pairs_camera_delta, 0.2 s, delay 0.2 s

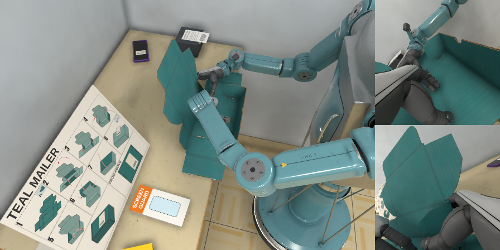R 55 -126 1123, -23 90 -37, -97 -19 14, 54, tips 15 10 124, 21 79 126, 5 79 125. L 84 -21 1073, 0 61 79, -25 77 -59, 58, tips 15 -13 124, 21 -85 125, 4 -86 125. Base. Camera 1630, 0 -62 -79

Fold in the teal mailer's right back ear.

R: position x=+5 y=-8 z=+2 rotation rx=+0.0 ry=+0.1 rz=+0.0 grip=-12 thumb thumb_x=+0 thumb_y=+10 thumb_z=-1 index index_x=+0 index_y=-5 index_z=+0 middle middle_x=+0 middle_y=-2 middle_z=+0 | L: position x=+0 y=+8 z=+5 rotation rx=+0.3 ry=+0.2 rz=-0.2 grip=+5 thumb thumb_x=+0 thumb_y=+4 thumb_z=+0 index index_x=+0 index_y=+0 index_z=+0 middle middle_x=+0 middle_y=+0 middle_z=+0 | base forward=+0 left=+0 turn_left=+0.0
